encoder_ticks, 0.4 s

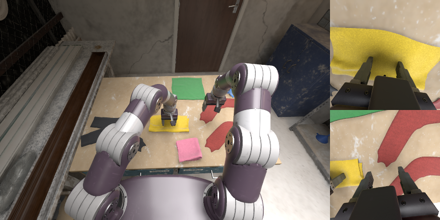R joints 10 39 10 89 2 34 -12, 535 -266 952, 14 0 -99, 1 -100 0, 66. L joints -26 61 9 72 0 38 26, 507 -26 838, 0 0 -100, 1 -100 0, 62. Torso joints 731. Base. Head 0 52. Camera 17 -1 1600, 62 0 -79, 0 -100 0
2159,2495,2166,3057,2074,2434,1913,66,1755,2743,2146,2870,2046,2480,2348,62,731,0,0,2048,2048,2639

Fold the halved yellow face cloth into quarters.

2159,2496,2165,3056,2074,2435,1913,66,1755,2746,2148,2869,2046,2475,2348,46,731,0,0,2048,2047,2639
